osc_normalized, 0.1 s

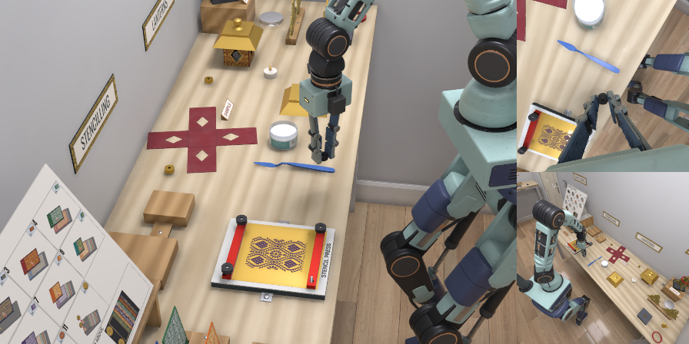R 395 -14 108, 0 -1 -100, -93 -36 0, 22. Base. Camera 739 1319 1157, -11 -77 -63, -99 17 -3

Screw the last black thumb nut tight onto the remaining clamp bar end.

[0.053, 0.176, 0.001, 0.000, -0.001, 0.229, 0.77, 0.000, 0.000, 0.000]
